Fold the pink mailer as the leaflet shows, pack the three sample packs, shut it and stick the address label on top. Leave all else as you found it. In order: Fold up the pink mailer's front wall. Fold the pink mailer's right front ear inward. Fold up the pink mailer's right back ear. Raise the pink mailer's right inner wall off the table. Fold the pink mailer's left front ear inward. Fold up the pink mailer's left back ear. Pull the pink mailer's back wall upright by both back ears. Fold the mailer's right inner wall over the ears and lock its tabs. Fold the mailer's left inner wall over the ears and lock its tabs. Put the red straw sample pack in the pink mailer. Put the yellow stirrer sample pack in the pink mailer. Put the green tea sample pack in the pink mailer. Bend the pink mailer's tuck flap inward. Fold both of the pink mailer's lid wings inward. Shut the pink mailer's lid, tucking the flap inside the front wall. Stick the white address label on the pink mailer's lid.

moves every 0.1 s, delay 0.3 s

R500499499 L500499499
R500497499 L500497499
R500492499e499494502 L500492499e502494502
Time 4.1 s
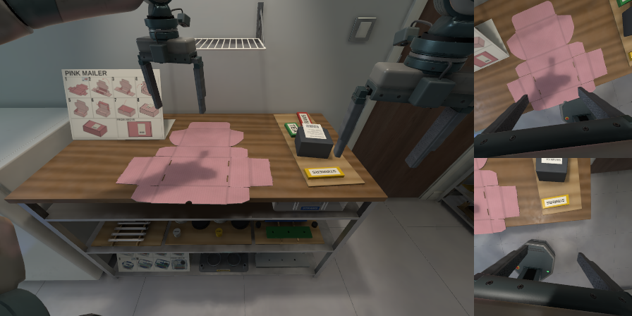C540 R568562321500600500597500476128e636509271 L456559374500600500597500476128e388505324 E513540

R500485499e500486502 L500484499e502486502
R500476499e500477501 L500476499e501477502
R500469498e499472501 L500468498e502471501
R500464498e498470501 L500464498e503469501
R500465499e498470501 L500464499e503470501
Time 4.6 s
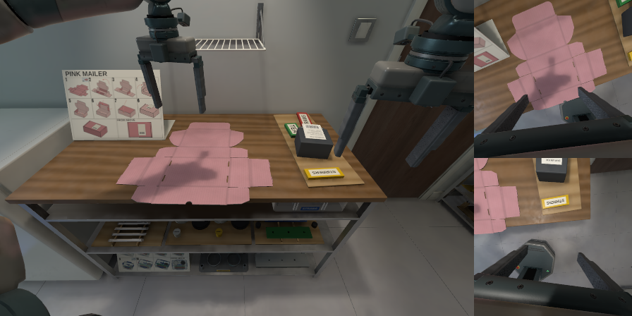C540 R568562321500600500597500476128e636508271 L456558374500600500597500476128e388505324 E513540

R500467499e499471502 L500467499e503471502
R500469499e499471502 L500470499e502471502
R500469499e499471502 L500469499e502471502
R500469499e499472502 L500470499e502471502
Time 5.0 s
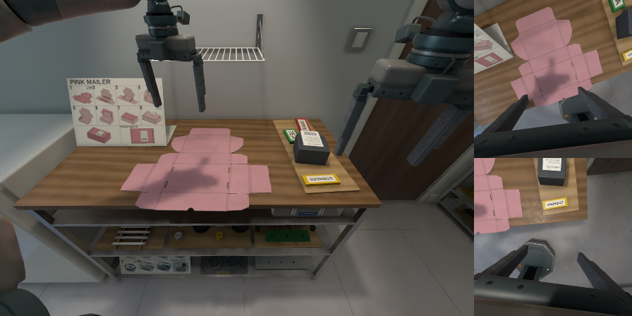C540 R569560321500600500597500476128e636508271 L456557373500600500597500476128e388504324 E513540

R500471499e500472502 L500470499e502472502
R500470499e500472502 L500470499e502471502
R500470499e500471502 L500469499e502471502
R500470499e500471502 L500470499e502471502
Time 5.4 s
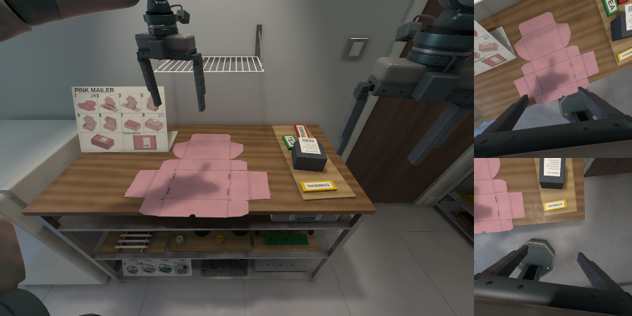C540 R569560321500600500597500476128e636507271 L456557373500600500597500476128e388503324 E513540

R500474498e500472502 L500473498e501472502
R500480498e501478502 L500480498e501477502
hold
hold
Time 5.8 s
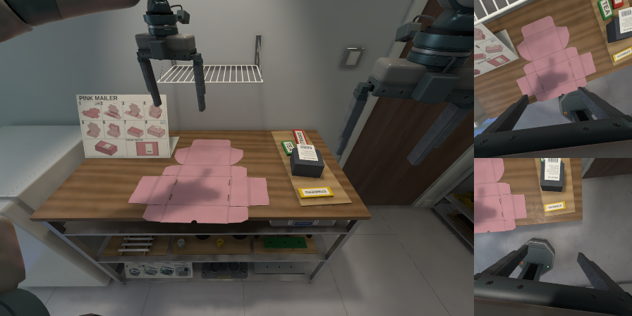C540 R569560321500600500597500476128e636507271 L456557374500600500597500476128e388503324 E513540

R500498499
hold
hold
hold
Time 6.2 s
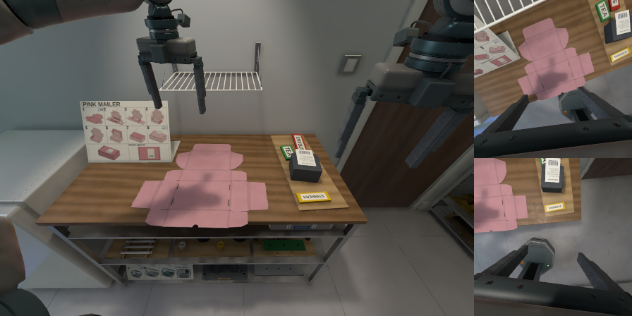C540 R568562321500600500597500476128e636509271 L456559373500600500597500476128e388505324 E513540

B499505505
B496518515
B492533528
B488546539
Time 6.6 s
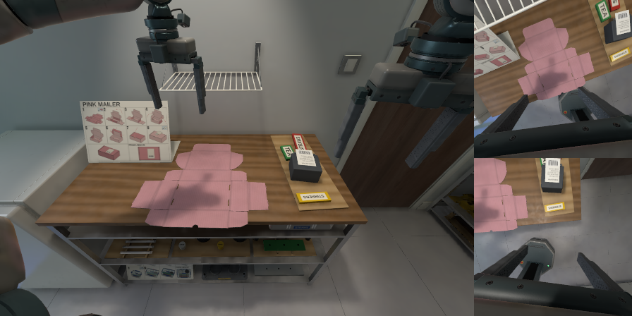C540 R568562321500600500597500476128e636509271 L456559373500600500597500476128e388505324 E513540

B485554546
B485556547
B486551543
B489541535
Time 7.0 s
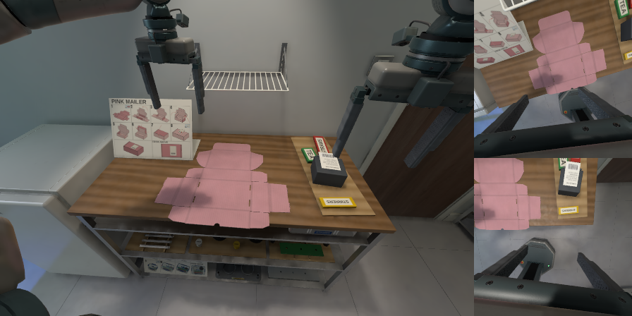C540 R567562321499600500597501476128e633508272 L455559373499600500597501477128e385505324 E513540

B493526524
B497511511
hold
hold
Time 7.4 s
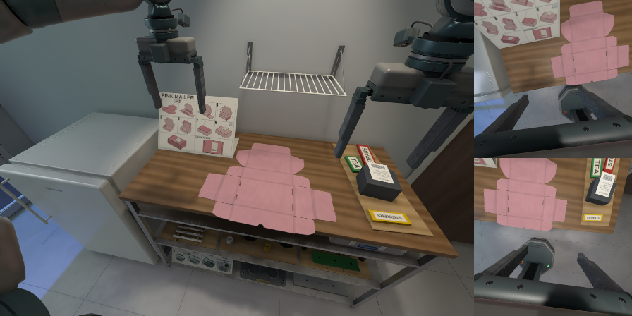C540 R569562321501600500597499476128e640509270 L457559373501600500597499476128e393505325 E513540

hold
hold
hold
hold
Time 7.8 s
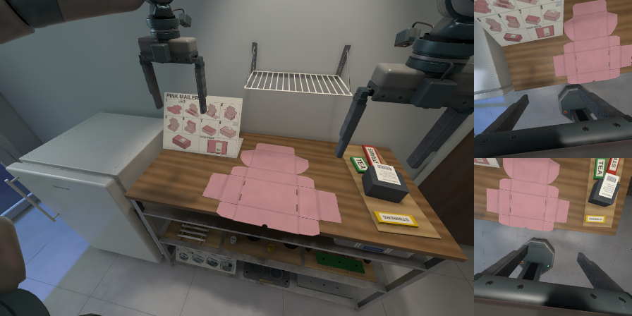C540 R569562321500600500597500476128e635509271 L457559373500600500597500476128e387505324 E513540

hold
hold
hold
hold
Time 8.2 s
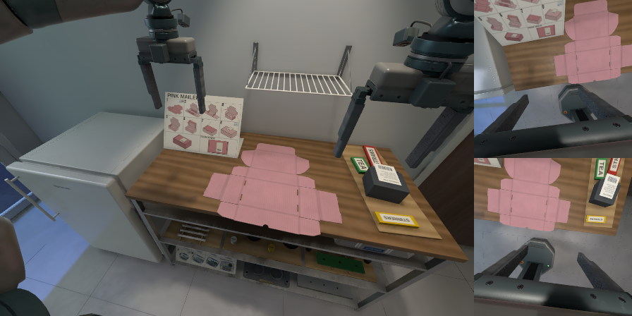C540 R568562321500600500597500476128e637509271 L456559373500600500597500476128e388505324 E513540

hold
E497502
E482510
E460522
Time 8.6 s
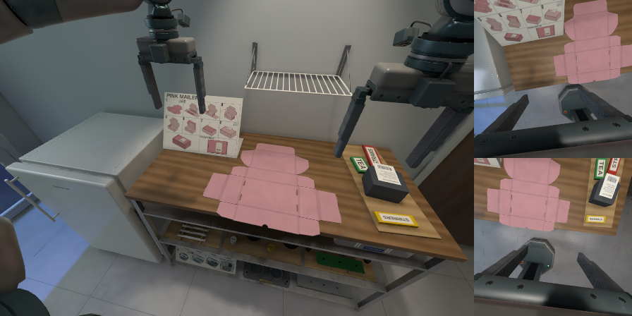C540 R568562321500600500597500476128e636509271 L456559373500600500597500476128e388505324 E513540

E445530
E450527
hold
hold
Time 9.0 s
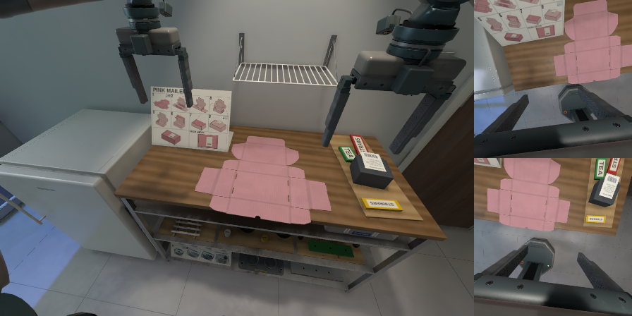C543 R560561327500600500599500485128e632507284 L444558370500600500599500485128e380504315 E508543

hold
hold
hold
hold
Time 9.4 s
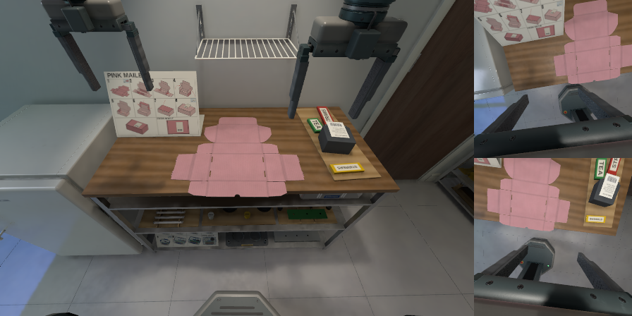C547 R545559336500600500600500499128e622506303 L424556362500600500600500499128e369502298 E500547

hold
R488523500500512500460 L517518504498492498460
R475546502501525501460 L533537509495483495460
R464567503501537501460e478513526 L547554514493473493460e522517533
R460575505501544502471e473514529 L552560518491467491460e524521535
R458577504502548502500e468515531 L554561517490463490460e524523534
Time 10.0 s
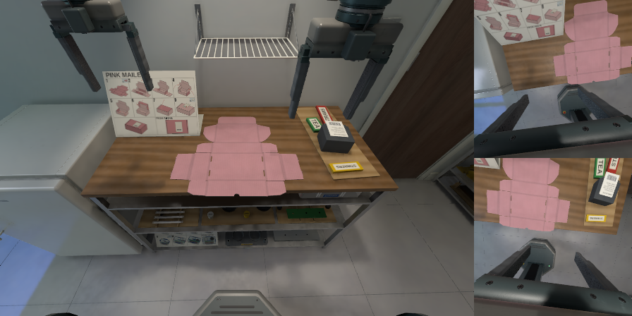C547 R543562337500600500600500494099e622506304 L426558362501600499600499503111e369502299 E500547

R458577502502550502500e464518532 L554561516490462489460e523527533
R458577501502551502500e460521534 L555561515490461489469
R458577502502551502500 L555561516491461489500
R458577503502551502500 L555562516491461489500
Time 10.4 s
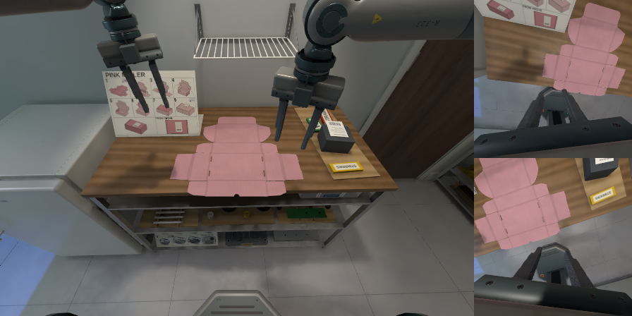C547 R531585338500600501587501450058e614510312 L441577367511599491593493537033e376508308 E500547

R458578504502551502500 L555562516491461489500
R459578504503551502500e450538532 L555562516490461489500
R461579504503547502500e451543529 L555561516490461489500
R470581507502535502500e458550525 L556561516490461489500e524537523
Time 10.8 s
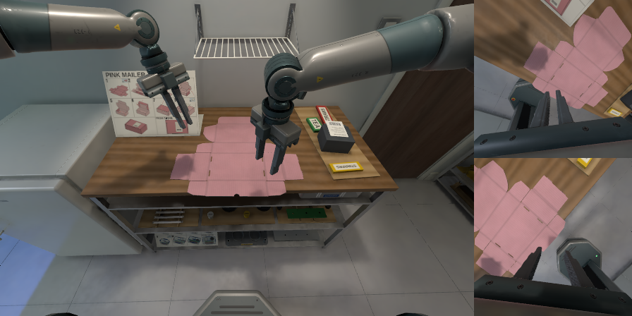C547 R518609339500600503548503413058e601516323 L458596372526596488569490572016e382517317 E500547

R479579509e469554519 L556561517491462489500e525536522
R489559508 L555562516492465490500e529537522
R496535505 L554563515493470492500e534538522
L551565510496479494500
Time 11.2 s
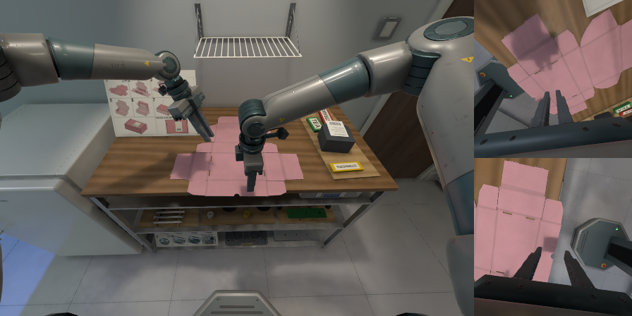C547 R507633341501600505504505400058e585529332 L475615377541591492533494594016e389528324 E500547

R500503500 L547564506
L534553502500495498500
L521538501
L511524500
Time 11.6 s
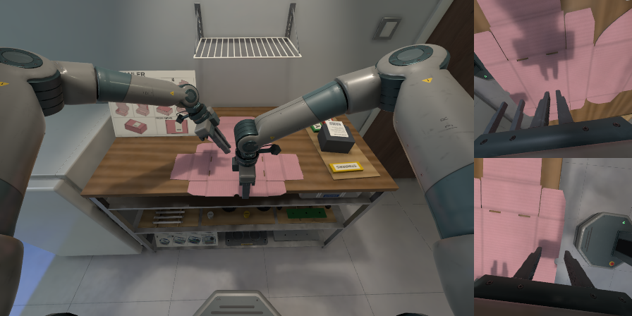C547 R505645343501600505499505400058e581539335 L489632382549587497505500600016e398538331 E500547

L506517499
L503510499
hold
hold
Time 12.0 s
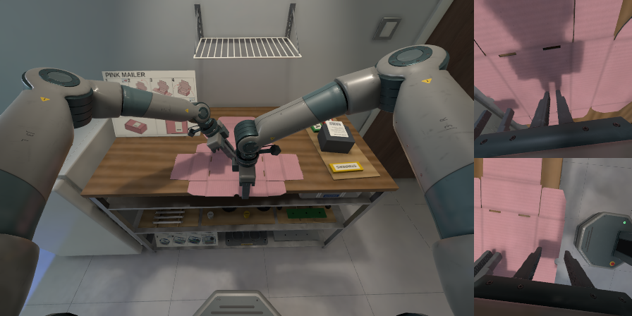C547 R505646343500600505499505400058e580539335 L498648382550586499501501600016e406548334 E500547

hold
R500511502506500500500 L501506499
R500520505510500500500 L501508499
R499520509510500500500
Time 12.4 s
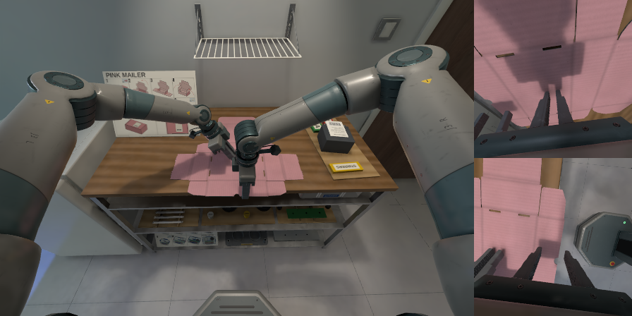C547 R505646343500600505499505400058e581539336 L498649383550586500501500600016e407550335 E500547

R500511512
R500500511
R501492507
R501486505
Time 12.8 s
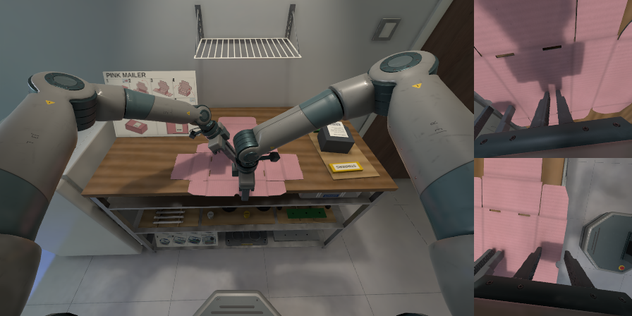C547 R505651345500599513500513401058e579542337 L499649383551586500501500600016e407551336 E500547

R501481506
R500478508
R500476511
R500476514e502483497
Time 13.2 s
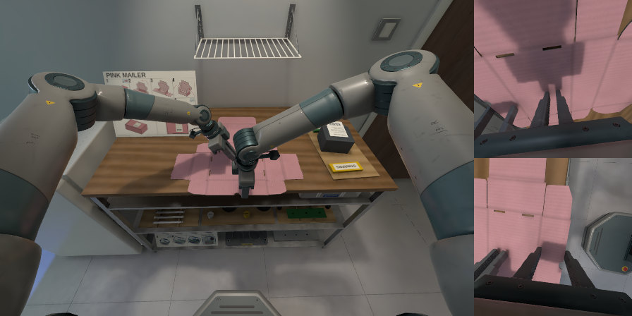C547 R505649347500599514499514401059e579542337 L499649384551586500500500600016e407551336 E500547

R500476517
R504475520500500501500
R509476522499500501500
R514480526503500500500
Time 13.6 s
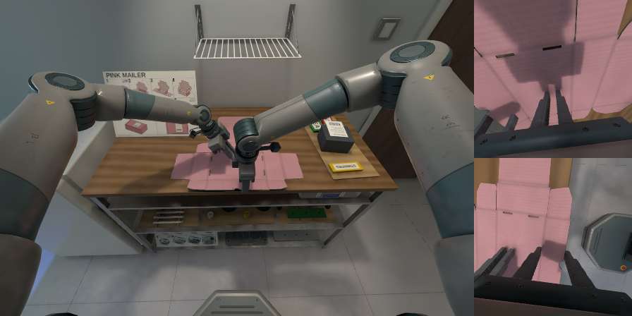C547 R505643350501599514500514401060e580537336 L499649384551586500500499600015e407551336 E500547

R517484529509500500491
R517490531514500500500
R516496531516500500484
R514504530515500500500e505502499
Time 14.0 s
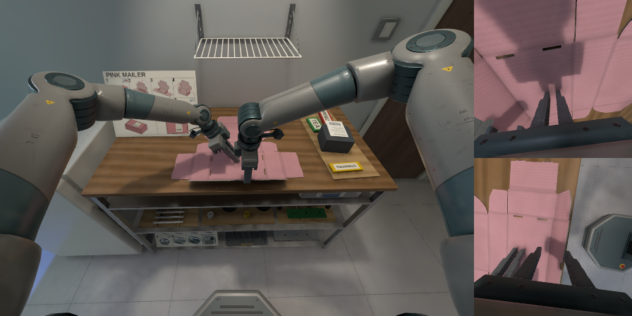C547 R507636356500599514500514401059e583533335 L499649384551586501500499600015e407551335 E500547

R513512529513500499490e502508501
R514523528509501499500e500516503
R513532525505501498492e497523505
R508537521e497526505
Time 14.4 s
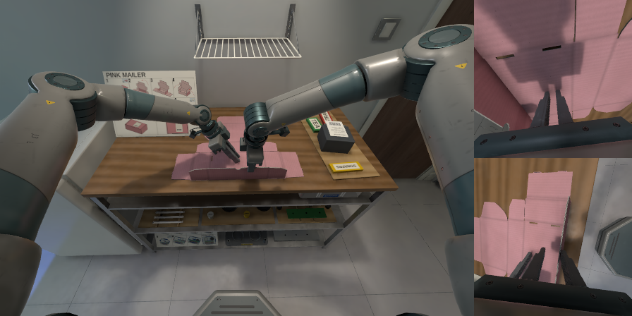C547 R511634364499596527500527404040e587531333 L499649384551586501500499600015e407551336 E500547

R505537516
R504532509
R505526507499500499500
R506503503496500501500 L500509497
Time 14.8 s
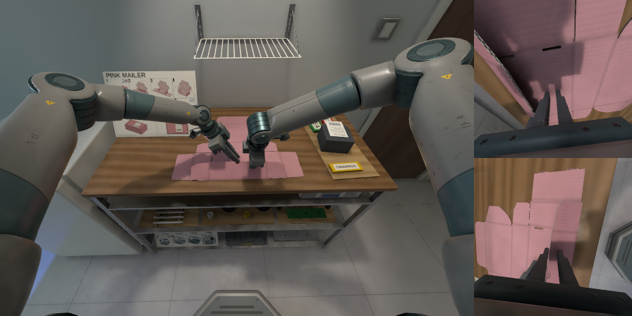C547 R514641371500594534499534406022e587536334 L499649384551586501500499600015e407551335 E500547

R509479500491499504500
R513457494489499506500e529473486
R517440486488499507497
R524446469488499508500
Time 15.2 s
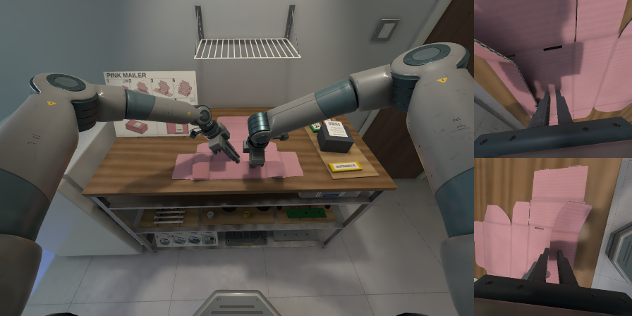C547 R514643374498595532500532405022e587538335 L499649385551586501500499600015e407551337 E500547

R533463453487498508500
R542480442486498508500
R546491438486498508500e565503463
R544505441486499508500e559513465
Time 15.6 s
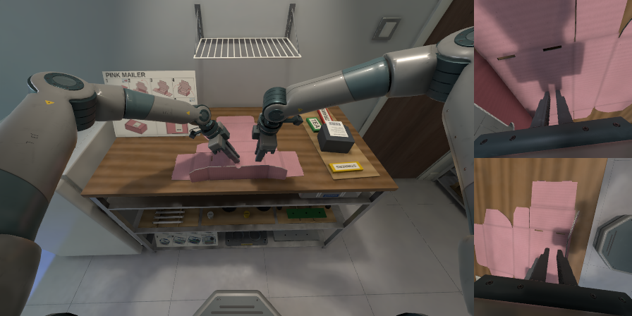C547 R518630370492597522498522402020e597530329 L499649384551586500500500600015e406551335 E500547

R538521449488499507500e549520470
R527541466491499505500e531531484
R517555485494499503506e513536497
R509547511
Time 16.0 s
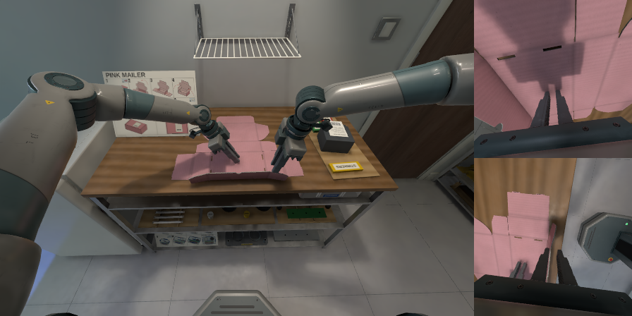C547 R531625352483598508499508400020e617529318 L499649384551586500500499600015e406551335 E500547

R503530531499500500540
R494512536500500500536
R484503529500500500535
R472501519
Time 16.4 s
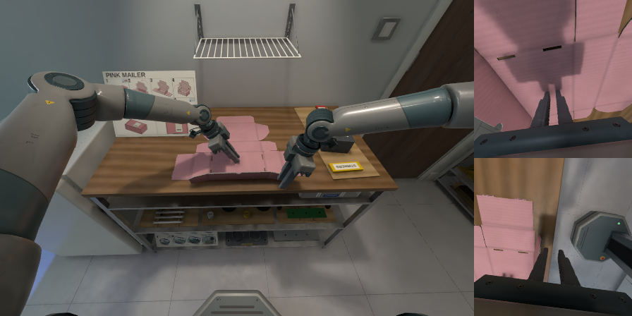C547 R538639345479598500500500400026e624539315 L498649384551586500500499600015e406551336 E500547

R460499513501500500500
R453501507e460501525
R453500501501500500490e460499523
R457499495
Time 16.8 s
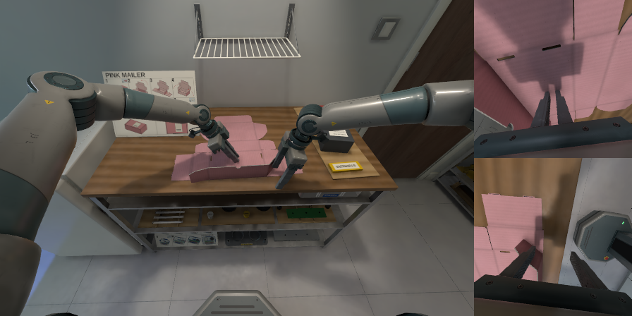C547 R534642356479598500499499400090e618542319 L498649384551586501500499600014e406550336 E500547

R463499492501500500466
R474499496
R484499503
R493499507
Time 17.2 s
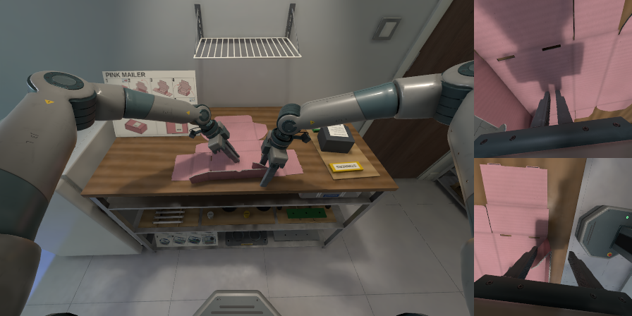C547 R520642356480598500499500400066e607541326 L498649384551586501500499600014e407550335 E500547

hold
hold
R500500500500500501460
R500500500500500501460
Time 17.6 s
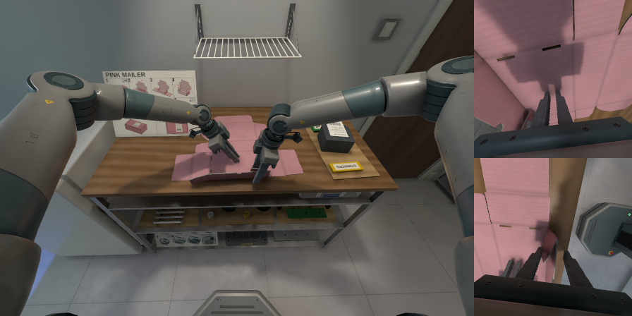C547 R515642356480598500499500400054e602541329 L499649384551586501500499600014e407550335 E500547

R500500499500500500460
R500500499500500500486
R500501495499499500518
R500501495498499500500
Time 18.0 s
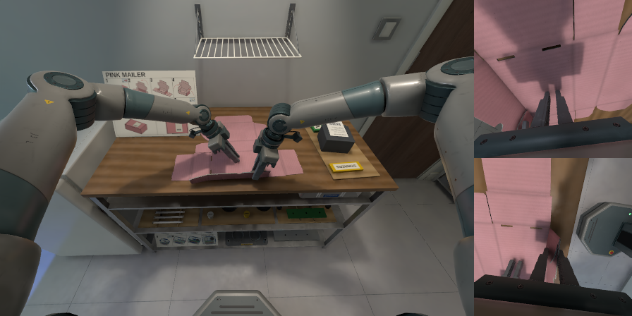C547 R515642358479598501499501400020e602542329 L499649384551586500500499600015e406550335 E500547

hold
hold
hold
hold
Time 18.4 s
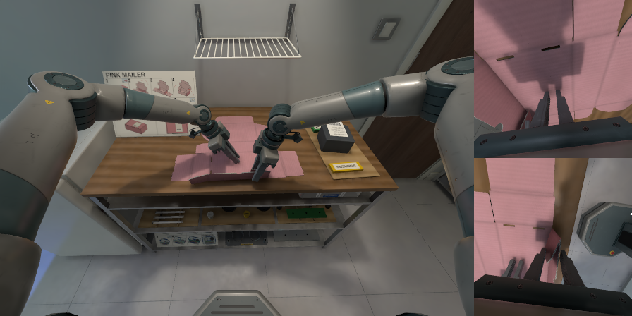C547 R515642357479598501499501400036e602542329 L499649383551586500501500600016e406550335 E500547

hold
R504475503
R508452508500498500522
R514436516502490499500e511468490
